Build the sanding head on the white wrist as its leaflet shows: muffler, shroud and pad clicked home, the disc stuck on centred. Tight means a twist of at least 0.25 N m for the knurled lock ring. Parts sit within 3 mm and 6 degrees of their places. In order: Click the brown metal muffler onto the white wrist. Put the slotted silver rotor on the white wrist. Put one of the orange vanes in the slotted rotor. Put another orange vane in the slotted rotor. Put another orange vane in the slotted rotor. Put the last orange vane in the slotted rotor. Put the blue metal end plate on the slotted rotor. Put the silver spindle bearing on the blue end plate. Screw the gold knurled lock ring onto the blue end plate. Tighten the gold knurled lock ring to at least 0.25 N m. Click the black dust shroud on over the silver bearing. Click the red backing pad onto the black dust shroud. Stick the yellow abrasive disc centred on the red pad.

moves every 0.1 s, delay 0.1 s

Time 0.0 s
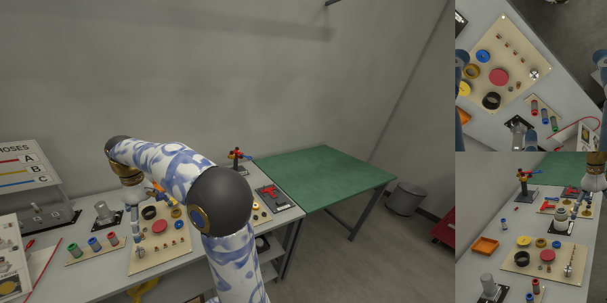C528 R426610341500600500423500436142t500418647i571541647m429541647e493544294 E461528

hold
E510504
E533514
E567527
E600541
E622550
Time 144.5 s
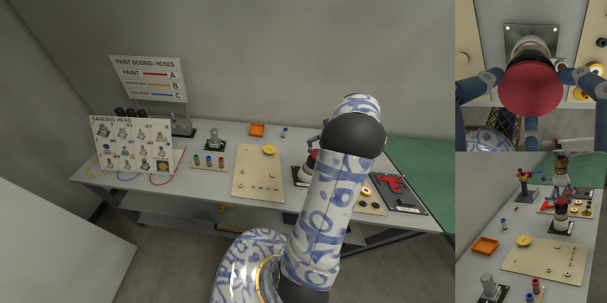C547 R600633368500600500581500441068t500458646i536521646m464521646e553552304 E509547

R500504499
R500505500
R500505500
R500505500
R500505500
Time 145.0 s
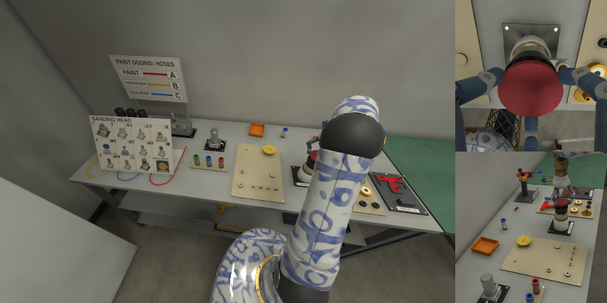C547 R600635368500600500581500441068t500458646i536521646m464521646e553552305 E509547

R500506500
R500506500
R500506500i463476481m538476481
R500506500
R500508500
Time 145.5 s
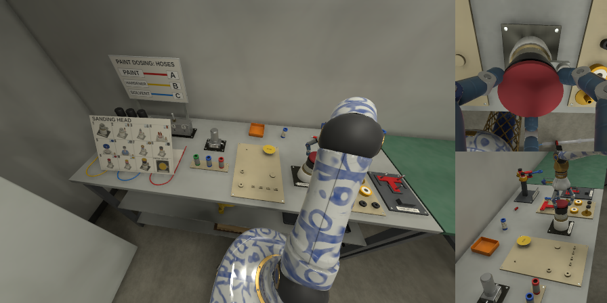C547 R600637368500600500581500441067t500458646i536521646m464521646e553552306 E509547

R500510500
R500512500i462478481m538478481
R500514500
R500515500
R501500501
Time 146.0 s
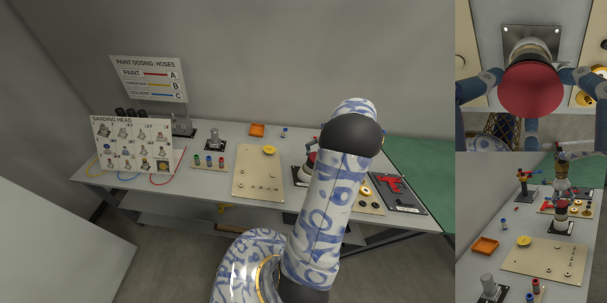C547 R600638368500600501581501441067t500458646i536521645m465521645e553552306 E509547

R500500501
R500502500500500500500
hold
hold
hold
R500499500
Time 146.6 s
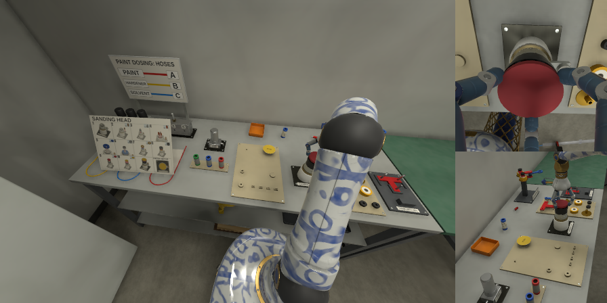C547 R600638368500600501581501441067t500458646i536521646m465521645e553552305 E509547

R500497500
R500497500
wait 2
Rt500517496i479488494m521488494
R500499500t500499500i500500501m501500500
Ri501500500m499500500
Rt500499500i501500500m499500500
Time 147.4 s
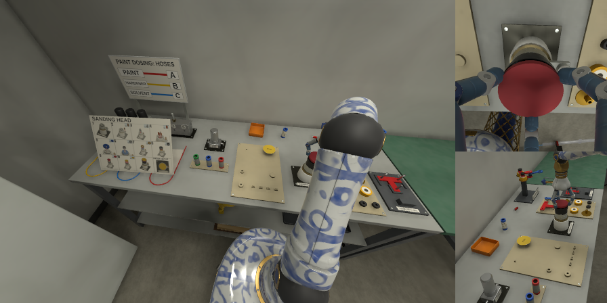C547 R600637368500600501581501441069t500457646i536522646m464522646e553552305 E509547

Rt500499500i501500499m499500500
Rt500498500i501501500m499501500
Rt500494500i506503500m494503500
Rt500494500i505503500m494503500
Rt500497500i504502500m496502500
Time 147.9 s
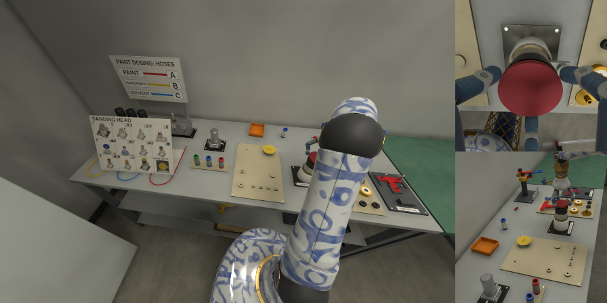C547 R600637368500600501581501441080t500452646i541524646m459524646e553552305 E509547

hold
R500495499
R500485499
R493480506t500498500i502501500m498501500
R483481519
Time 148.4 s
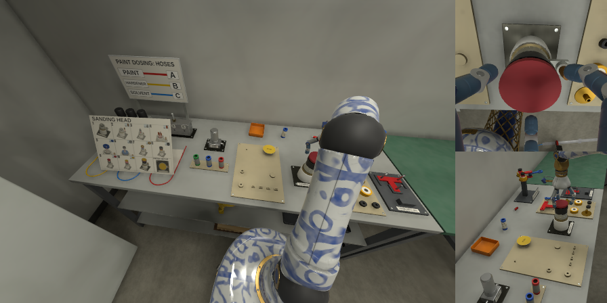C547 R600634368500600501581501441084t500450646i543525646m457525646e553552304 E509547

R474489529499500500500
R468500535
R467511537
R468519536
R469523534
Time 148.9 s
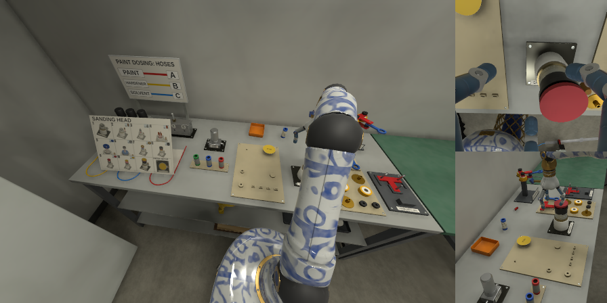C547 R586631382500600500581500441088t500448646i545526646m455526646e549556311 E509547

R469526533
R469528533
R470529533
R471529532
R471530531
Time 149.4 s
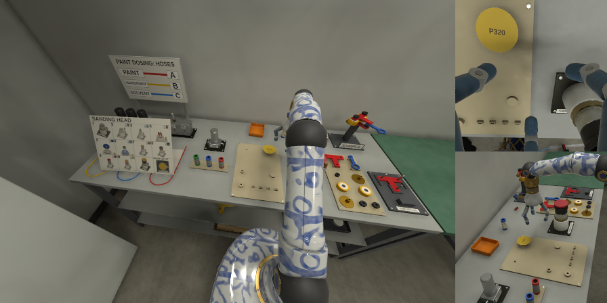C547 R568647401500600499581500441088t500448646i545526646m455526646e544573327 E509547

R475531527
R480532522
R488528514
R495523506
R499515502
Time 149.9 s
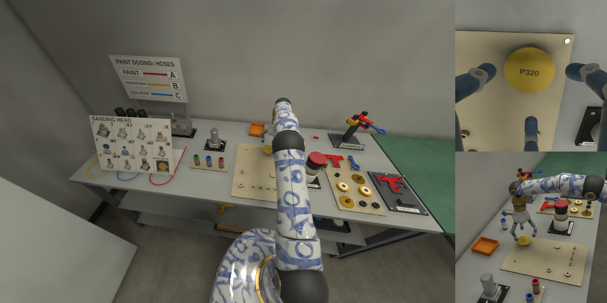C547 R558661412500600499581500441088t500448646i545526646m455526646e542587334 E509547

R500507500500500500500
hold
hold
hold
hold
R501506500t500503500i498499500m503498500
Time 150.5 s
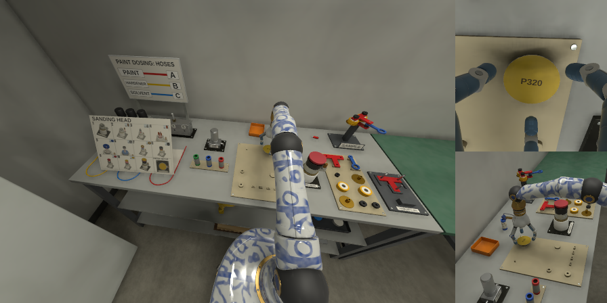C547 R558665413500600499581500441088t500448646i545526646m455526646e541588335 E509547

R501512500i496498500
R501513500i498499500m502499500
R500509500t500503500i497498500m503498500
Rt500501500i500500501m500500501
R500501500
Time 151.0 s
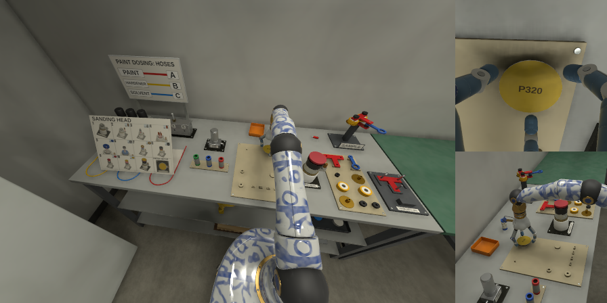C547 R558670413500600499581500441082t500451646i542524646m458525646e542590335 E509547

Rt500503500i498499500m502499500
Rt500505501i496497500m504498500
hold
Rt500505500i496497500m504497500
Rt500504500i495498500m504497500
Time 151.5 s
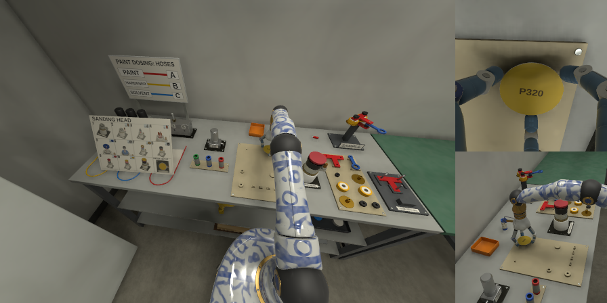C547 R558670413500600499581500441073t500456647i539522647m461523647e542590335 E509547

Rt500501500i498499500m501499500
Rt500502499i497499499m503499499
hold
hold
R500490500t500502500
R501479498
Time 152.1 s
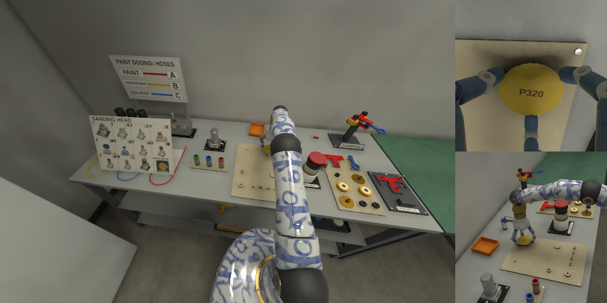C547 R558670413500600499581500441072t500457646i538522646m461523646e542590335 E509547

R507469492
R513463485
R521461477
R526463472
R528465469
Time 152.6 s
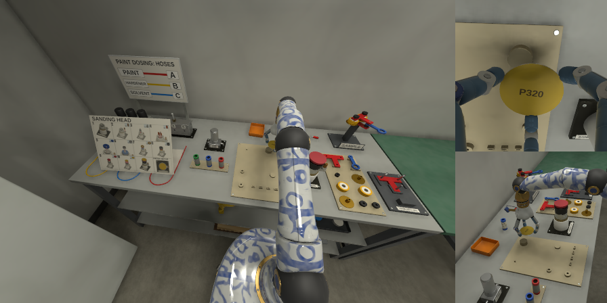C547 R565653405500600500581500441072t500457646i538522646m461523646e543574327 E509547

R528467469
R529468468
R529468467
R530470467
R531472466
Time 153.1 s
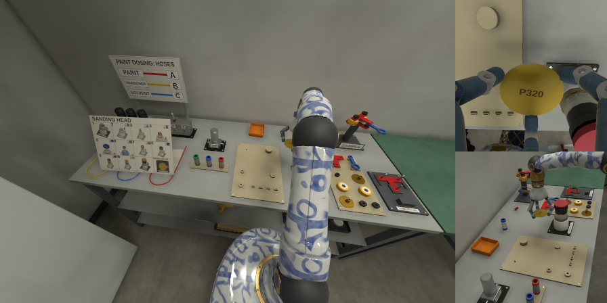C547 R578637391500600500581500441072t500457646i538522646m461523646e546561317 E509547

R533479464
R533486463
R531495466
R526504471
R516512483
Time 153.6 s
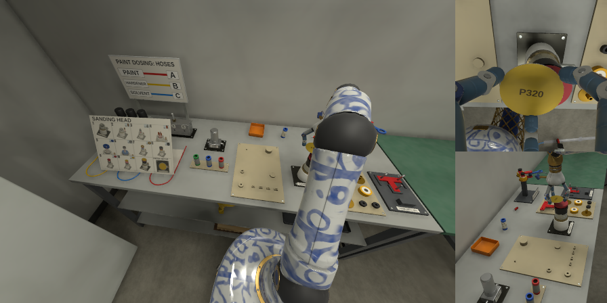C547 R595628372500600500581500441072t500457646i538522646m461523646e551552305 E509547

R507515492
R502511498
hold
hold
hold
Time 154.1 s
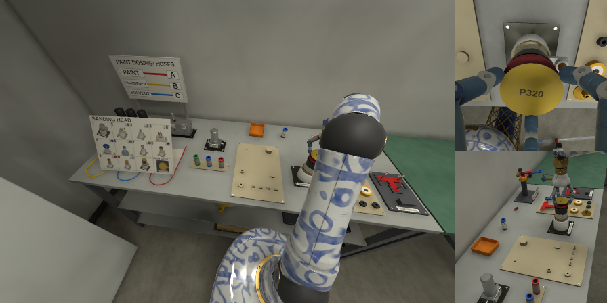C547 R600633368500600499581500441072t500457646i538522646m461523646e553552304 E509547

Ri498498500m503498500
hold
R500501500
R499502501501500500500
R499503501
R499503501501500500500
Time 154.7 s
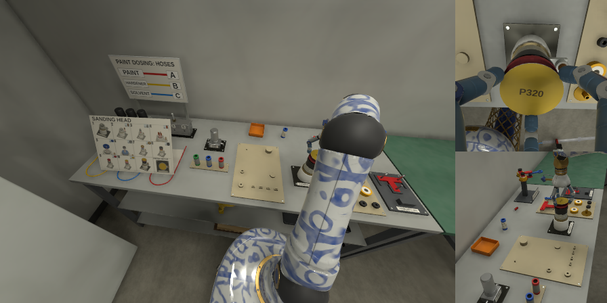C547 R599633368500600500581500441072t500457646i538521647m462522647e553552304 E509547

R500504500
R500504500
R500504500
R500504500
R500504500t500501500i499499500m501499500
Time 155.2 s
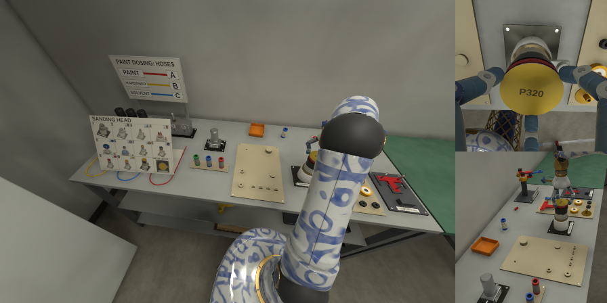C547 R599635368500600501581501441072t500457646i538521647m462522647e553552304 E509547

Rt500499500i500500501m500500501
Ri501501500m499501500
Rt500498500i501501500m499501500
Rt500497500i502501500m498501500
Ri502501500m498501500
Rt500498500
hold
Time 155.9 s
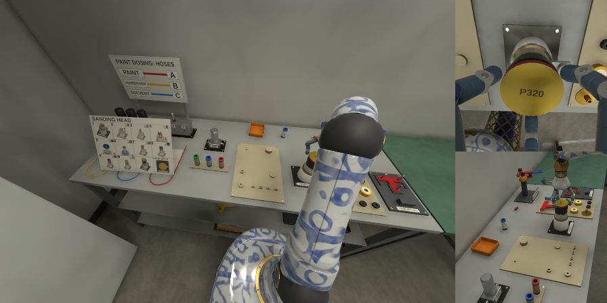C547 R599636368500600501581501441078t500454646i541523647m459524647e553552305 E509547

Rt500499500
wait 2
R500498500
R500497500
R500496500
R500495500
R500495500
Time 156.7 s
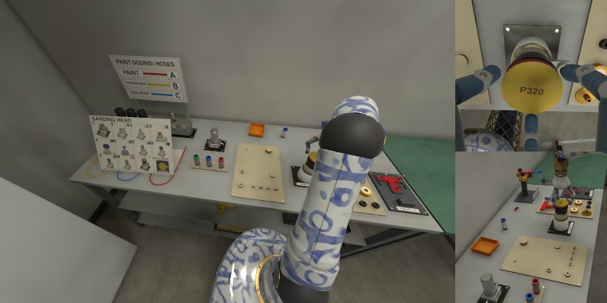C547 R599635368500600501581501441079t500453646i541523647m459524647e553552304 E509547

R500495500
R500495500
R500495500
R500496500
hold
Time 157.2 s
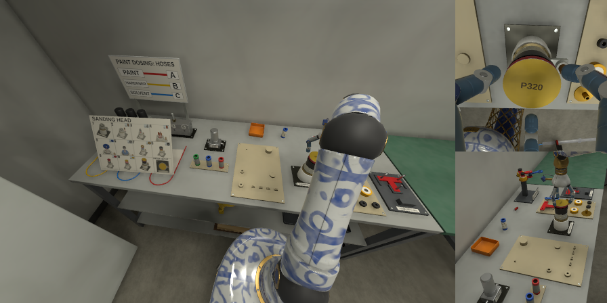C547 R599633368500600501581501441079t500453646i541523647m459524647e553551304 E509547

hold
Rt500503500i497499500m502498500
Rt500508500i492496500m507495500
Rt500512500i489494500m510494500
Rt500503499i497498499m504498499
Rt500503500i496498499m504498499
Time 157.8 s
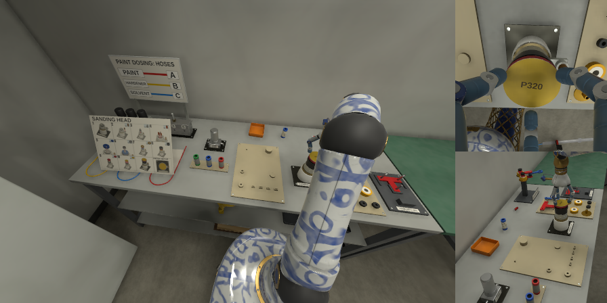C547 R599632368500600501581501441061t500462646i533519647m466519647e553551304 E509547

Rt500503500i497499500m503498500
Rt500503500i496498500m503498500
Rt500501500i499500500m501500500
Rt500502500i498499500m502499500
R500502500i498499500m503499500
R500504500t500501500m502499500
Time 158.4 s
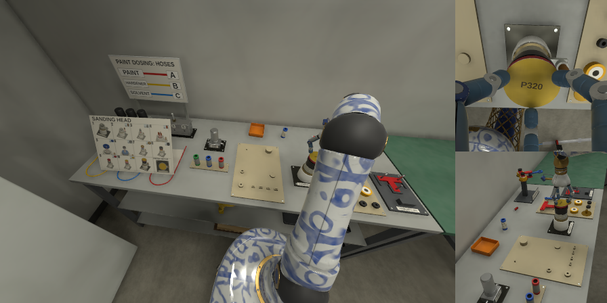C547 R599632368500600501581501441055t500464646i530518646m469518646e553551304 E509547

R500505500i501500500m499500500
R500506500m499500500
R500507500
R500509500
R500511500i502502501m498501501
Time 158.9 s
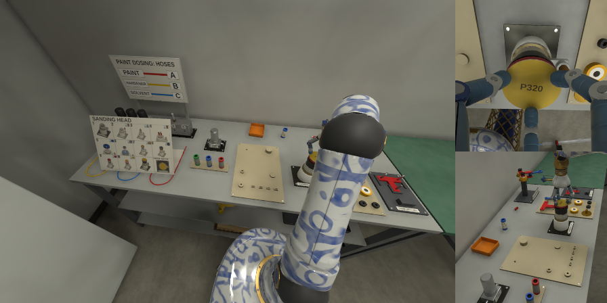C547 R600634368500600501581500441052t500465646i530516645m471516645e553552305 E509547

R501500501500500500500i502502502m498502502
R500500501
Ri502502502m497502503
Ri501501501m498501502
hold
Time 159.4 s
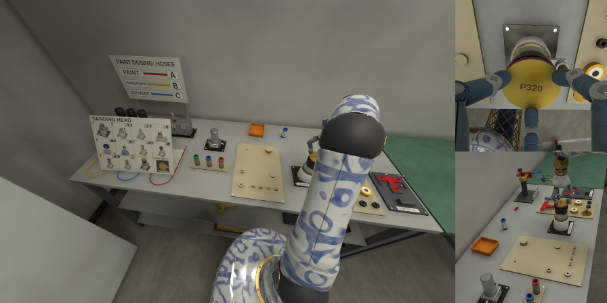C547 R600633368501600501581500441054t500465646i531518647m471517647e552551304 E509547

Ri500501500
hold
R500497500500500501500
R500490500t500499500m496502500
R499478499t500494501i505503500m493504500
R499467497t500488500i510505500m491505499
R497461493t500488500i510505500m492505499
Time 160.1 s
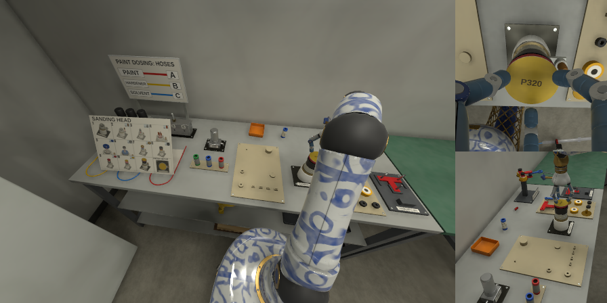C547 R599627368500600501581501441062t500462647i533520647m465520647e552550302 E509547

R494461488
R492465483
R491472481
R491480482
R492487485
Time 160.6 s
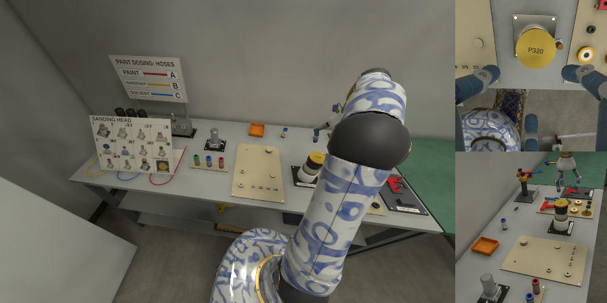C547 R596610361500600501581501441080t500452646i541524647m459524647e549545294 E509547

R495493491
R498497497
hold
hold
hold
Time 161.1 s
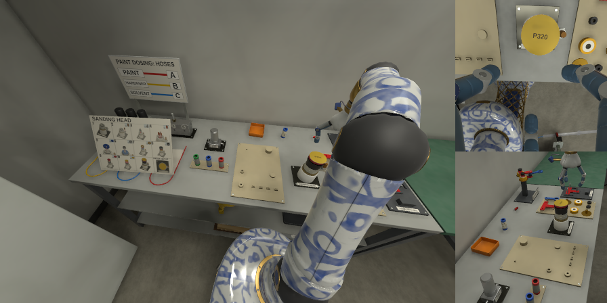C547 R594607357500600501581501441080t500452646i541524647m459524646e548542290 E509547

hold
hold
hold
hold
hold
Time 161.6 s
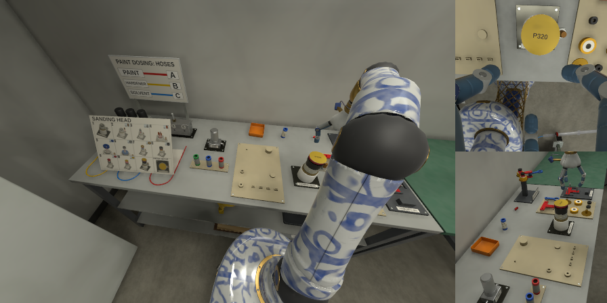C547 R594607357500600501581500441080t500452646i541524647m459524646e548542290 E509547

hold
hold
hold
hold
hold
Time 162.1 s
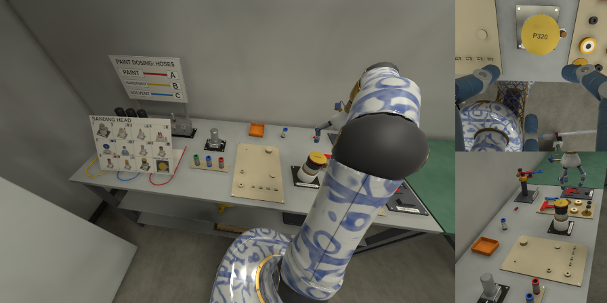C547 R594607357500600501581500441080t500452646i541524647m459524646e548542290 E509547

done
